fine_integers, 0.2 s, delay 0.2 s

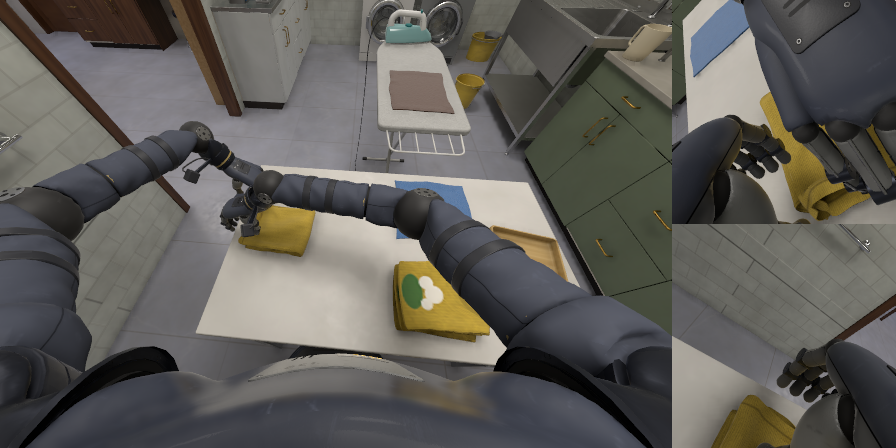R 457 264 81, 1 9 -100, 18 98 9, 54, tips 15 12 124, 21 81 125, 4 82 125, -13 82 121, -28 84 109. L 566 255 84, 1 10 -99, 9 99 10, 54, tips 15 -12 124, 21 -81 125, 4 -81 125, -13 -82 122, -28 -84 109. Base. Head 0 57. Camera 120 0 631, 54 0 -84, 0 -100 0
45705,26431,8084,2887,31193,1469,5405,1505,1220,12425,2137,8098,12523,352,8151,12510,-1298,8195,12122,-2796,8369,10940,56644,25462,8378,1411,31266,1631,5377,1474,-1236,12409,2111,-8107,12526,351,-8118,12550,-1289,-8193,12159,-2780,-8383,10908,0,0,0,5,9988

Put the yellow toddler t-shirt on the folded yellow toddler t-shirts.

45145,24121,8576,2769,31320,710,5560,1517,1144,12424,2136,8165,12523,358,8107,12512,-1292,8157,12125,-2796,8467,10940,56567,23155,8681,1426,31365,717,5566,1472,-1123,12409,2112,-8226,12526,351,-8232,12549,-1290,-8305,12158,-2778,-8457,10908,-1,1,5,-17,9988
